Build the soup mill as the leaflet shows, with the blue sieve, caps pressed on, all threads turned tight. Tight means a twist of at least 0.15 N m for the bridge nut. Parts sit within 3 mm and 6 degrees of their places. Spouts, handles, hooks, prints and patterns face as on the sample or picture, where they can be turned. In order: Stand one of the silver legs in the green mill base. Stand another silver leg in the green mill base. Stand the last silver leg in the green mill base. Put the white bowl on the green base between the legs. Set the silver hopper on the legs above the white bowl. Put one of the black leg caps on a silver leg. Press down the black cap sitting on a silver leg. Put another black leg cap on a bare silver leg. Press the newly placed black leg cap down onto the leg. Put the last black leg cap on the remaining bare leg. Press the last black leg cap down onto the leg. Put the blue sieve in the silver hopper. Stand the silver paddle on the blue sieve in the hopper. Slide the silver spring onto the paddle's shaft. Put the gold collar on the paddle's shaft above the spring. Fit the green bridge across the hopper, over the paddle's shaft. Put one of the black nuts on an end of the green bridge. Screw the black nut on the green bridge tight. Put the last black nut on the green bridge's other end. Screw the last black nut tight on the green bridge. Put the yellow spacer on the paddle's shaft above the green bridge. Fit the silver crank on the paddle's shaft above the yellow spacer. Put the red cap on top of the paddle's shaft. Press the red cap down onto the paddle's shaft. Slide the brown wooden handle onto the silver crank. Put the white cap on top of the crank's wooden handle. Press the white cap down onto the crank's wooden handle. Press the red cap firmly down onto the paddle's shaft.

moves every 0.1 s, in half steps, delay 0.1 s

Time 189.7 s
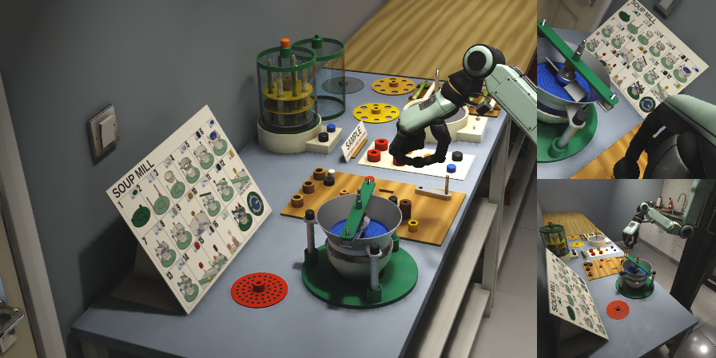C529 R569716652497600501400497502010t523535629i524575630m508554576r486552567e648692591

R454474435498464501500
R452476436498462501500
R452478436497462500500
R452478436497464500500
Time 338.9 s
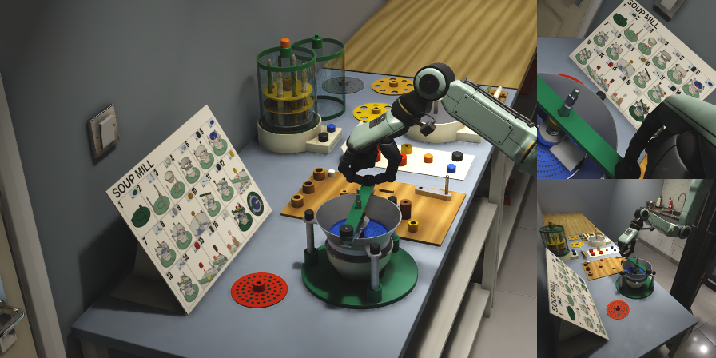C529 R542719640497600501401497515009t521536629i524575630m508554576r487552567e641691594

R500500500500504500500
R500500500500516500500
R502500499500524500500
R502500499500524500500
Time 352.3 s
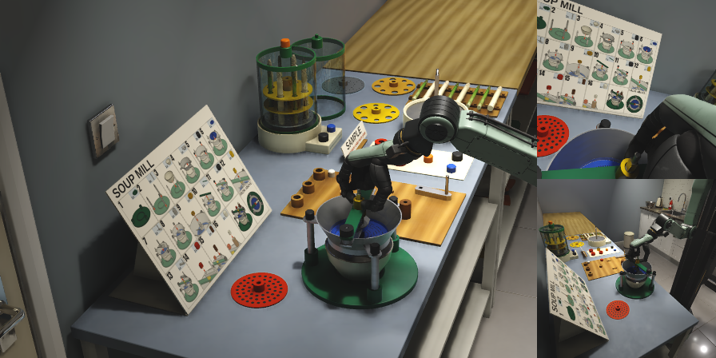C529 R534718616477597487436495577007t523537628i524572631m508554576r487551567e650692587

R500500500
hold
Rt499502500i501496498
Rt500501500i500498499
Rt500499500i500501500
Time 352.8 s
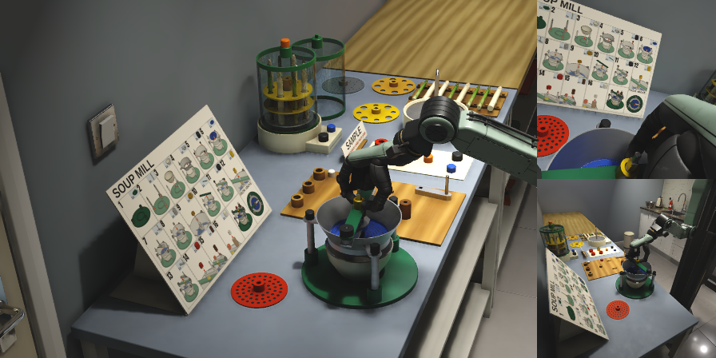C529 R534718616477597488436495577007t523536629i524572631m508554576r487551567e650692587

hold
R500498500t500499500i500501500
R500488500t500499500i500501500
R500472500t500496500i499503499
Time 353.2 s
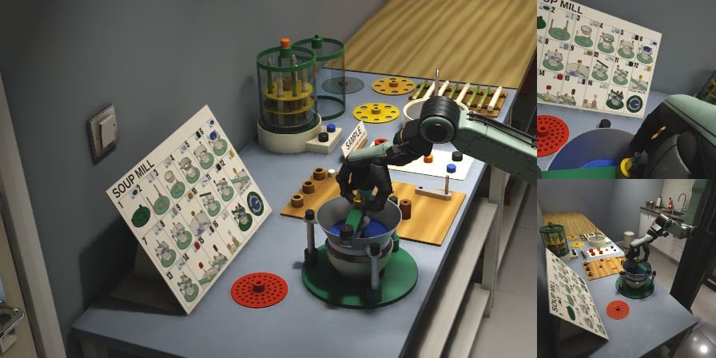C529 R534718616477597488437495577010t523535629i524574631m508554576r487551567e650692587

R500452500t500493500i499508499m500499504r500499504
R503442505499502498500t500495500i499507500m500499507r500498506
R527462530499514496500t500499500m500500507r500499506
R552490559500526493500t500502500i500501500m500500507r500499507
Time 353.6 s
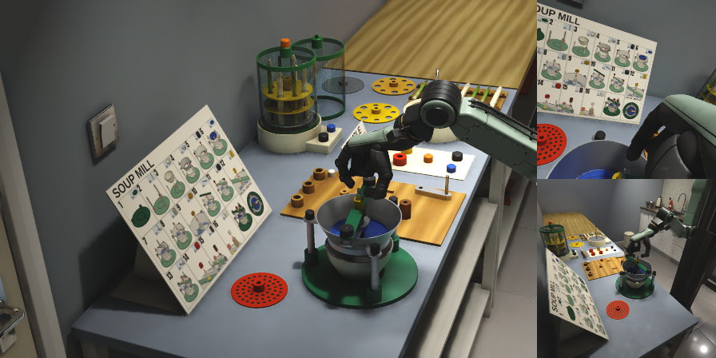C529 R534708616477597487437495578018t522529629i523580630m508553579r487550570e647692588

R564512572501532492500m500500507r500499506
R566522576501532492500m500499506r500499505
R566530576501532492500t500501500r500499503
R565534574503534490500
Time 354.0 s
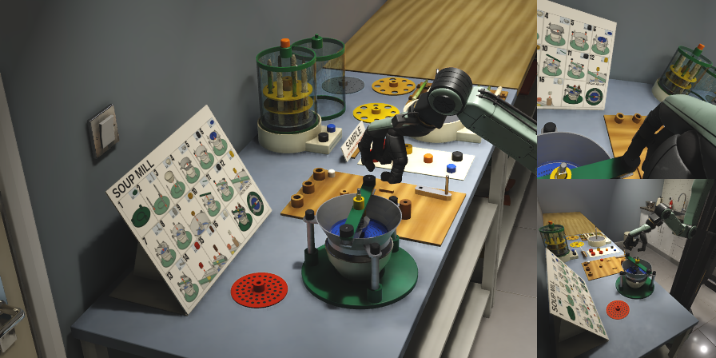C529 R548709631480598492455498589017t522531629i523581630m508553588r487549578e651692587

R564536572502534489500r500500501
R564536572503534490500
R564538572503534490500
R564540572503534490500
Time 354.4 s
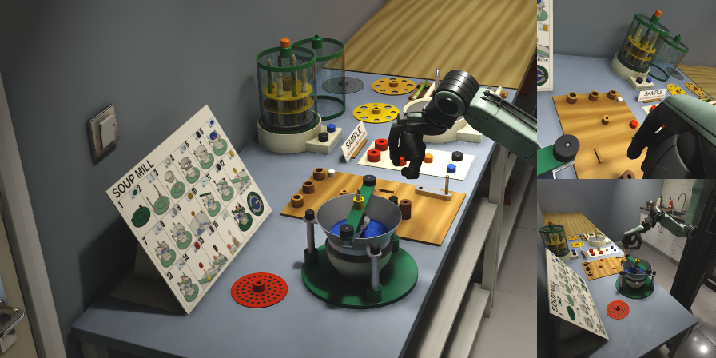C529 R562717647485599497479500598016t522532629i523581630m508552589r487548580e654692585

R562540573503534490500
R562542573503534490500
R561542572502534489500
R561544572502534489500
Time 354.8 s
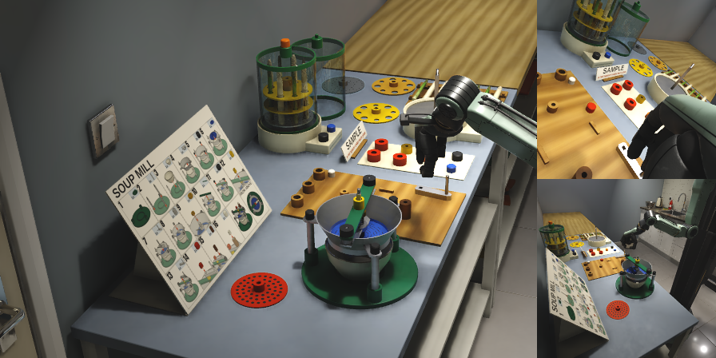C529 R576726663491600501505500600016t522532629i523581630m508552589r487548580e653692586

R560546570503532490500
R556548565503532490500
R546546553504528492500
R531542537503520493500
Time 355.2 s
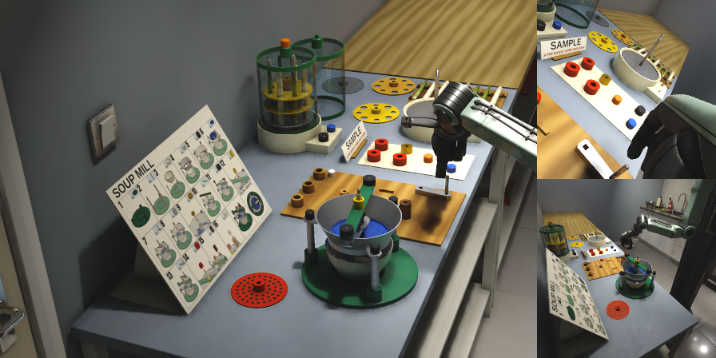C529 R590735679498600502529498596016t522532629i523581630m508552589r487548580e649692589

R516524518502512496500
R506508505
hold
hold
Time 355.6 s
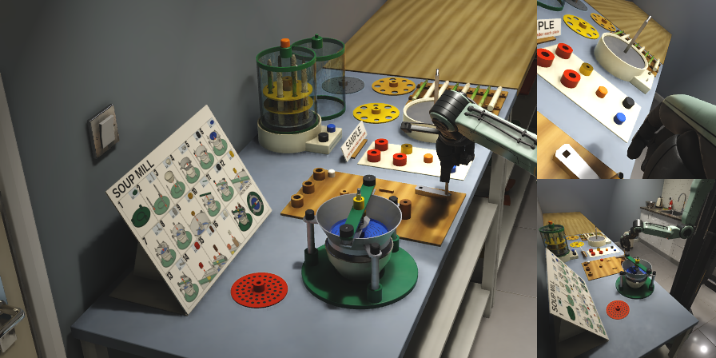C529 R594741684501600503539496592016t522532629i523581630m508552589r487548580e647692591

R499516498t500501500i500498500
R498532501t500505500i501495500
R500536500
R500532500i501495500
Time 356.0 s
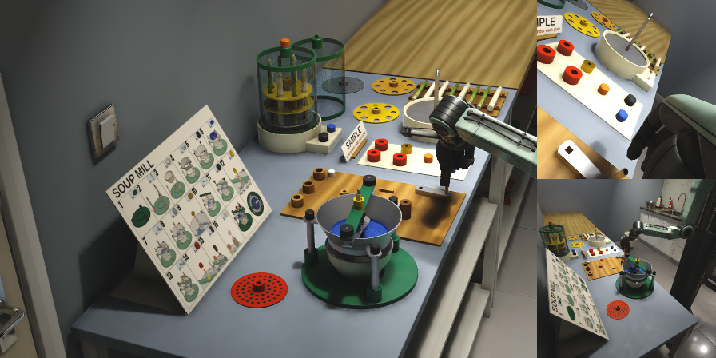C529 R594745684502600503539496592014t522533629i523580630m508552589r487548580e647692591

R499524498i500495500
R500516500t500501500i500495500
R500508500t500502500i500495500
Rt500503500i501495500
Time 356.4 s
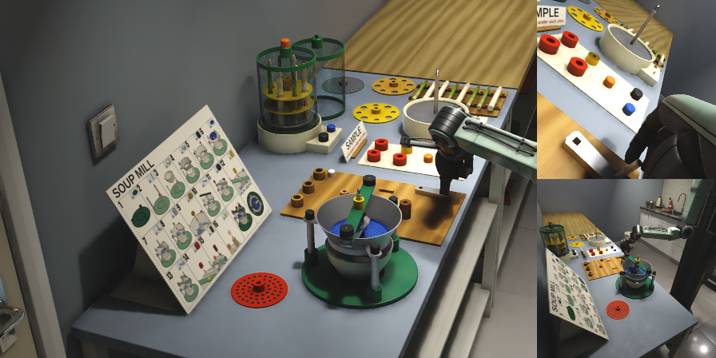C529 R594750684501600504539496592007t522537629i524573630m508552589r487548580e647692591

Rt500503500i501495500
Rt500503500i501495500
Rt499504500i500495500
Rt500504500i500495500
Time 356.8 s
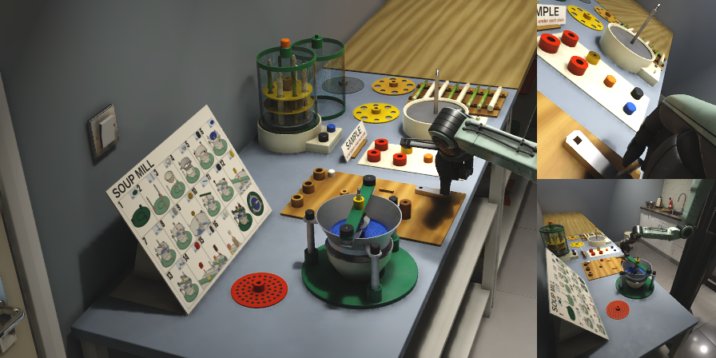C529 R594751684501600504539496592001t523540629i525567631m508552589r487548580e647692591

Rt500500499i499500500
Rt501505497i501495497m500500499r500500499
Rt501511494i502490493m500499496r500500496
Rt502516492i503486491
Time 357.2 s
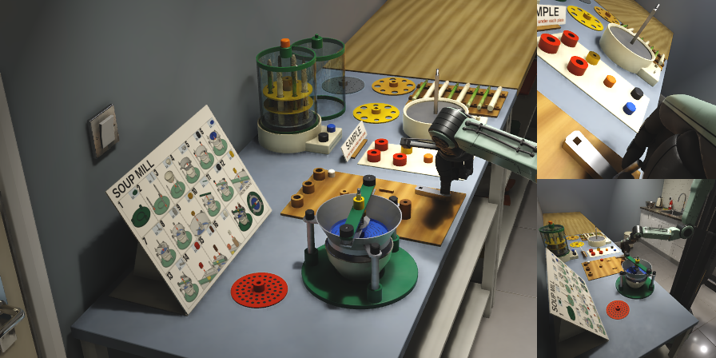C529 R594751684501600504539496592000t522541629i525565631m508552589r487548580e647692591

Rm500500496r500500496
Rt502515493i503485492m500500496r500500497
R500498500m500500496r500500497
R500488500i503485491m500500496r500500497
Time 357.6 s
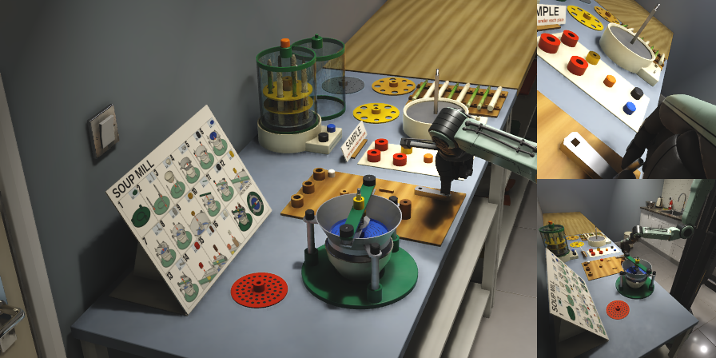C529 R594751684501600504539496592000t522543628i525564630m508552584r487548575e647692591

R500474500500498500500t502516492m500500496r500501497
R499458498500492500500
R497446495500482500500m500500497r500501497
R488438487498474501500
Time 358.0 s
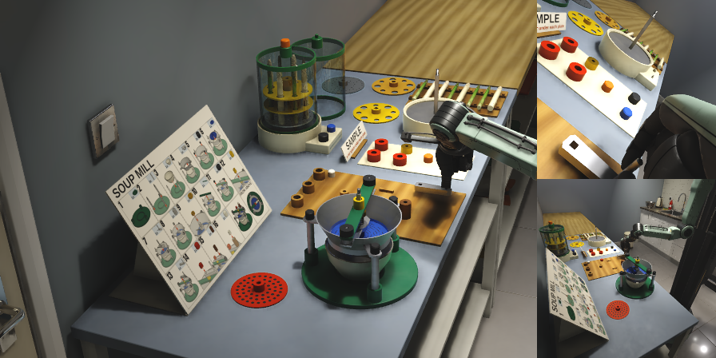C529 R594745684501600504536496593000t522543629i525564631m509552579r487549571e647692591

R479436481498468501500m500501498r500501497
R473440475498464501500
R469444470498464501500
R467448467500464503500m500501499r499501499
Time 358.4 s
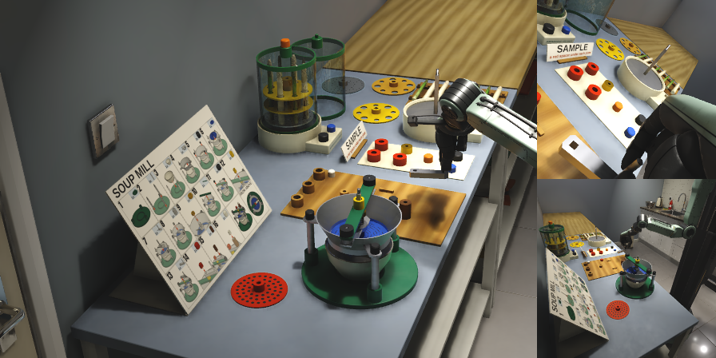C529 R590731679500600503513497599000t522543629i525564631m509553577r487550568e650692588

R463450465500464503500
R462454463498464501500
R460456462498464501500
R459458460497464502500
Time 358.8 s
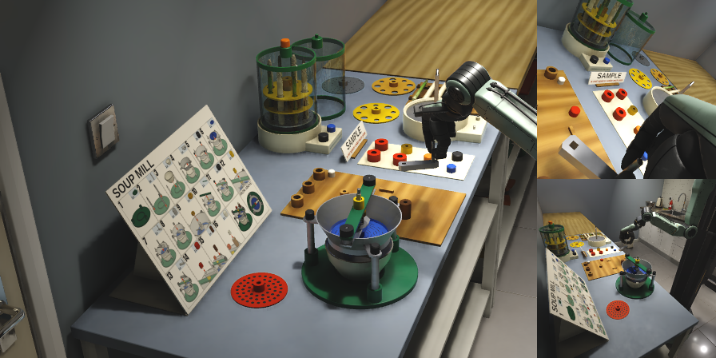C529 R582720672499600503485497599000t522543629i525564631m509554576r486551567e652692586

R458458461498464504500
R458460461500464503500
R458462459498464501500
R455464458497464502500
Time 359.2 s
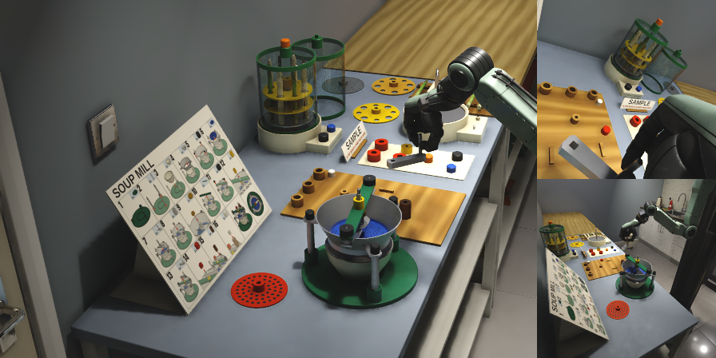C529 R572711663497600502458497591000t522543629i525564631m509554576r486551567e651692587

R454464459497464502500
R455468458497464502500
R454468457497464502500
R453470455498464501500
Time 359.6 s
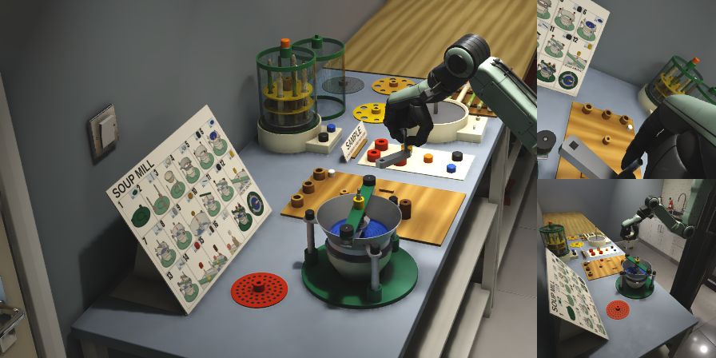C529 R562703653496600500434497576000t522543629i525564631m509554576r486551567e647692590

R453472455498464501500
R451474456497466502500
R450478454497466502500
R450486454497464502500
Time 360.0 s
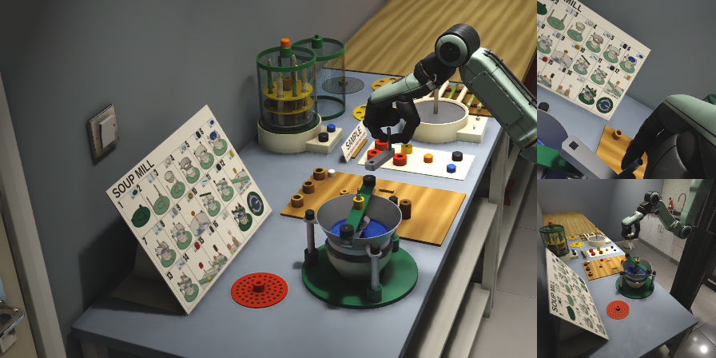C529 R551697643495600498416497555000t522543629i525564631m509554576r486551567e640691594

R450494454497464502500
R462508463500470503500
R475520476500476503500
R489518488498486501500
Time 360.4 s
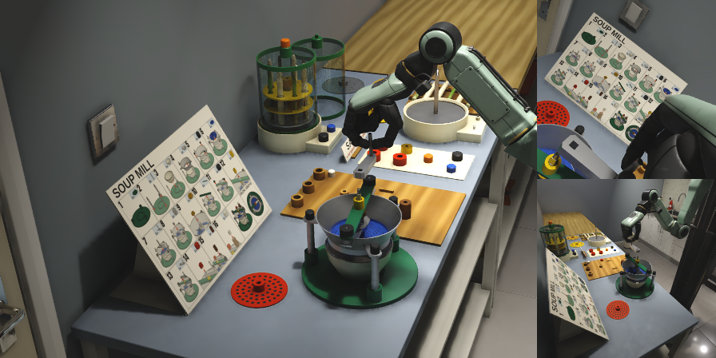C529 R541695633495600497405496531000t522543629i525564631m509554576r486551567e635690596

Rt503515492
hold
hold
R500502500501498504500
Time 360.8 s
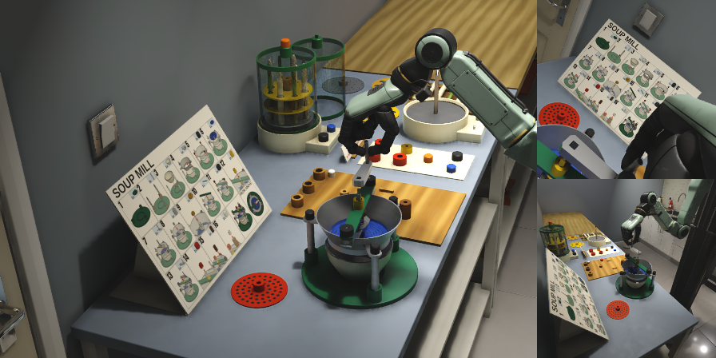C529 R540698632495600496403496525000t522543629i525564631m509554576r486551567e635690596

R500504500503496508500
R500506500505498507500
R500508500503498505500
R500510500
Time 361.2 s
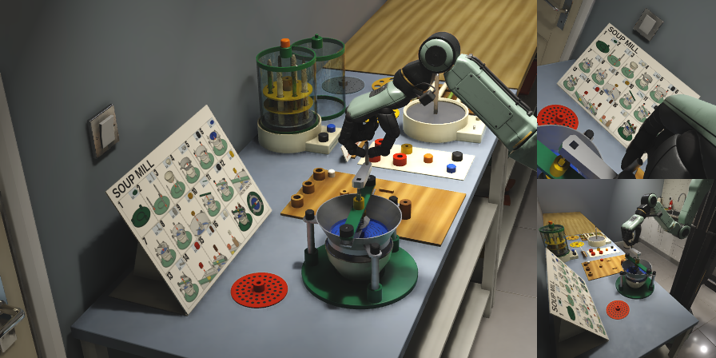C529 R539699632491600498403492523000t522543629i525564631m509554576r486551567e637690595

R498510501
R500510500
R500508500
hold
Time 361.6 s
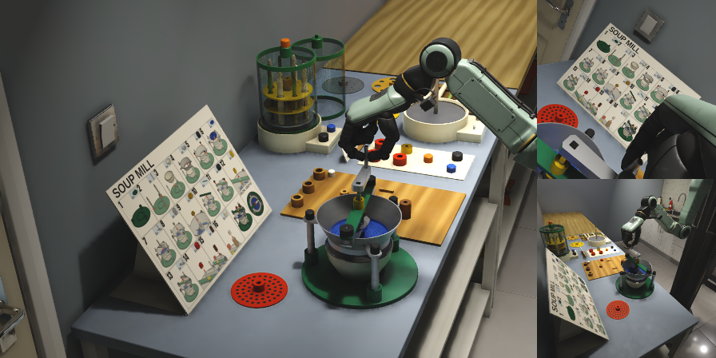C529 R539701632490600498403491522000t522543629i525564631m509554576r486551567e639691594

hold
hold
R500506500
R500512500
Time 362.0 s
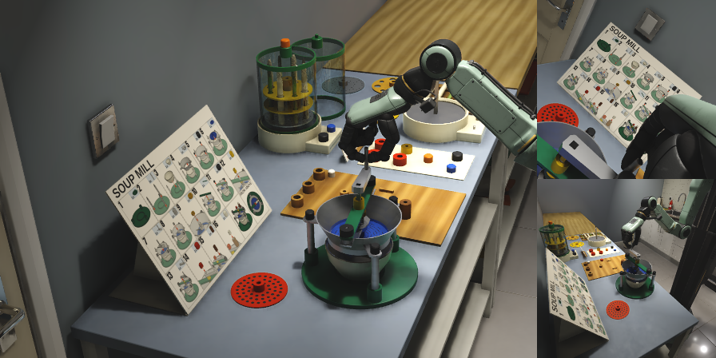C529 R539702632490600498403491522000t522543629i525564631m509554576r486551567e639691594

R500516500
R502516499
R502514499500498500500
R500512500
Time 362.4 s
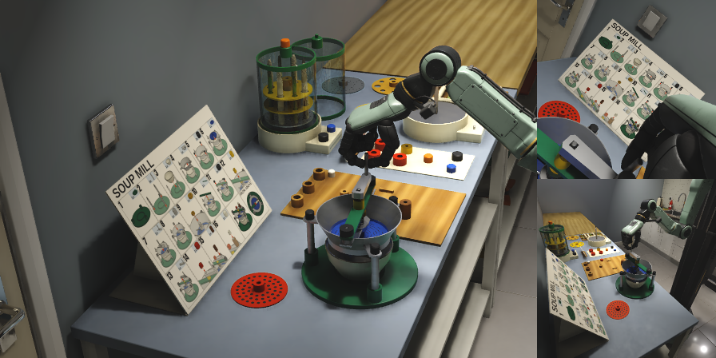C529 R539705632490600498403491522000t522543629i525564631m509554576r486551567e641691593

hold
hold
hold
R500500500t502508496i502492495
Rt499500500i500499500
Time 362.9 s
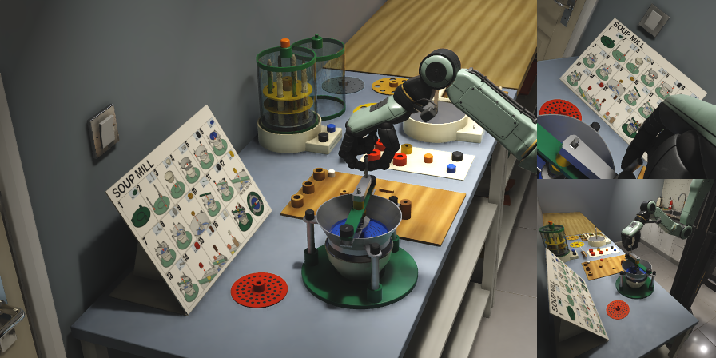C529 R539706632490600498403491521000t522543629i525564631m509554576r486551567e641691593

Rt500499500i500501500
R500496500t500499500
R500486500t501499499i500501499
R501472502
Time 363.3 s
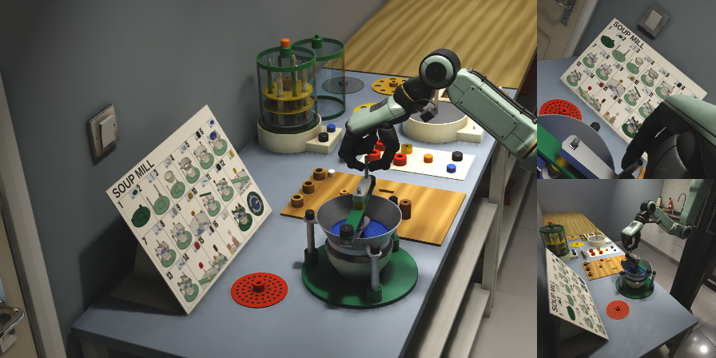C529 R539706632490600498403491521000t521541629i525565631m509554576r486551567e641691593

R503460510t500495499i499505499m500500501r500500501
R504460527t500491501i498512500m500499506r500498506
R506492557502502499500t500489502i498514500m500500507r501497508
R509532585t500490502i498513500m500500507r501497508
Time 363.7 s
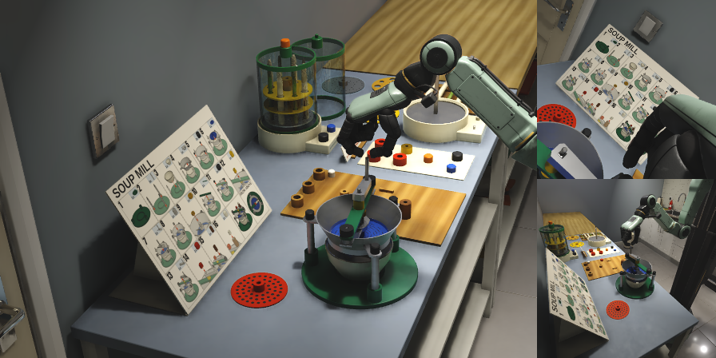C529 R540699635490599498403491521006t522537628i524570630m508553578r486551569e637690596

R511552595500502497500t500490501i499510500m499500507r501499507
R512558592t500494500i499507500m499499506
R512560590502502499500t500497499
R511560588502502499500t500501499m500500502r500500501
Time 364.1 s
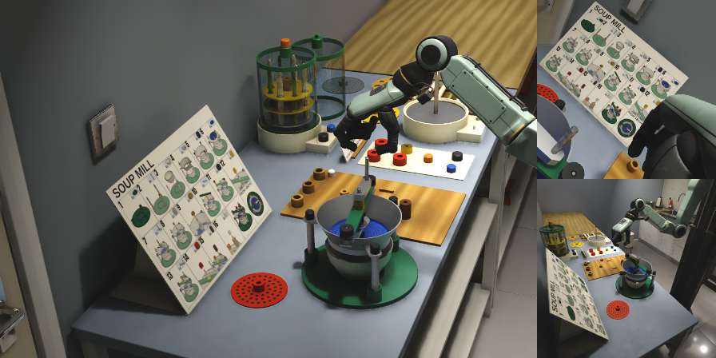C529 R542708655492600499403492523025t522524630i522585631m508553587r487548578e635689601

R511562588503502498500
R511562588503502498500
R511564588502504499500m500500501
R513564587502504499500
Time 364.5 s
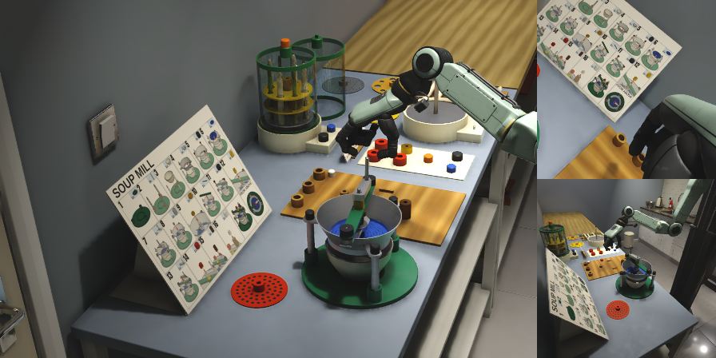C529 R545722674493600499403494523025t522525629i522587631m508553589r487548579e633688609

R512566585503502498500
R510566583503502498500
R509566577
R508566573503502498500
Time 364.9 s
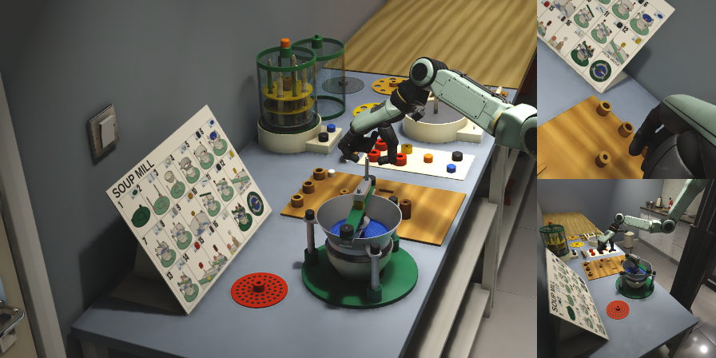C529 R548737694495600499403495525025t522525629i522587631m508553590r487548579e629684620

R509560560
R505552545
R502534523503502500500
hold
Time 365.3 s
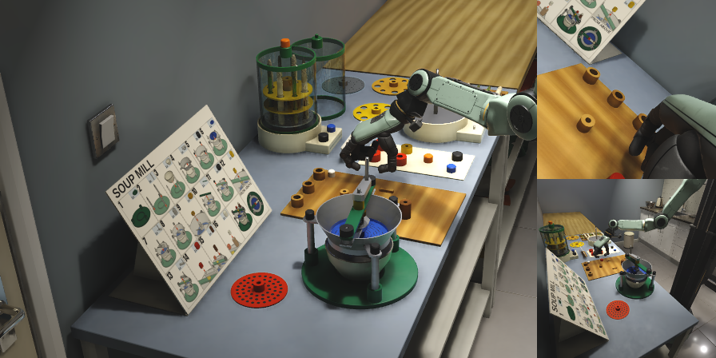C529 R550750707496600500403496526025t522525629i522587631m508553590r487548579e625677632

hold
R499498498502500499500
hold
R500502500t500501500i500499500
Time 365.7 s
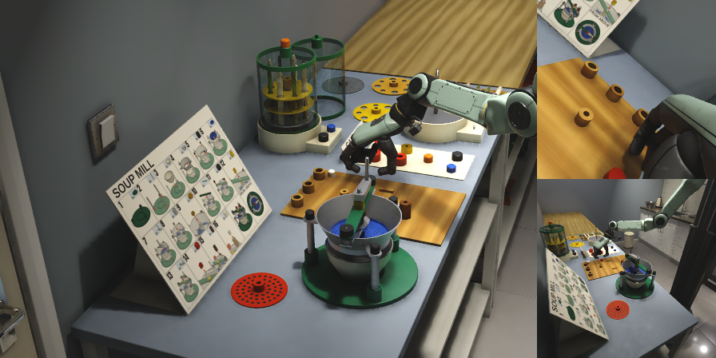C529 R550751708496600501404496527025t522525629i522587631m508553590r487548579e625677632

R500510500t500505500i500495500
R500520500i501495500
R500522500i501495500
R500522500t500503500i500495500
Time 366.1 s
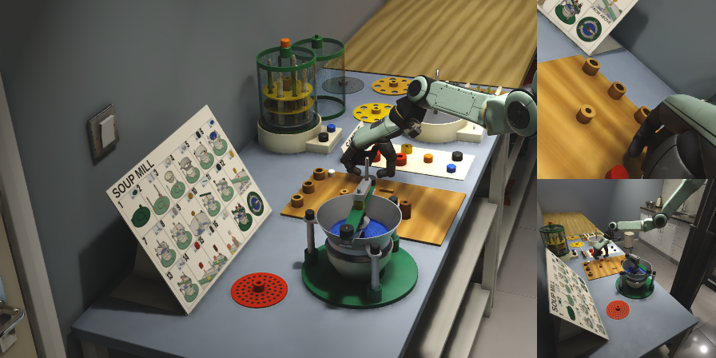C529 R550754708496600501404496527020t522529629i523583631m508553590r487548579e625677633

R500518500i500495500
R500514500t500502500i500495500
Rt500503500i501495500
Rt500503500i501495500
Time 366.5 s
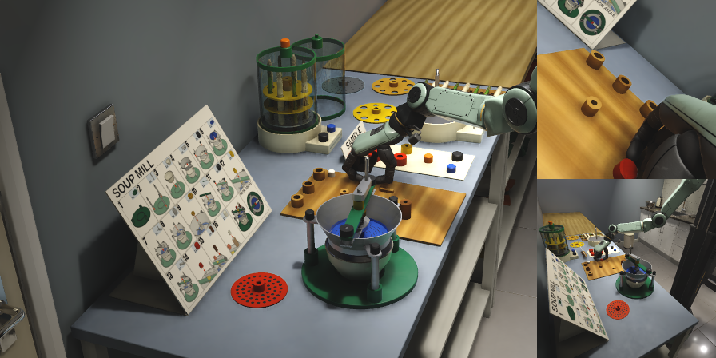C529 R550758708496600501404496527014t522532629i523578631m508553590r487548579e624676634

Rt500504500i501495500
Rt500499499i500499499
Rt500501498i500498498m500500499r500500499
Rt501503498i501496498m500499496r500500497
